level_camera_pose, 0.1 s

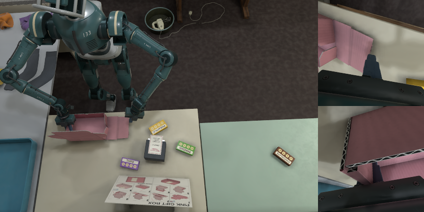R -654 1487 423, 4 84 -55, 100 -4 1, 9. L -259 1460 482, -37 91 -18, 92 38 3, 0. Base. Camera 1512, -5 93 37, 100 5 0
R337872356504584445600496501009 L435865371463591482592538503000 B500500500

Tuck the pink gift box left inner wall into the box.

R336872356508583445600491501000 L435874372456588484589545502000
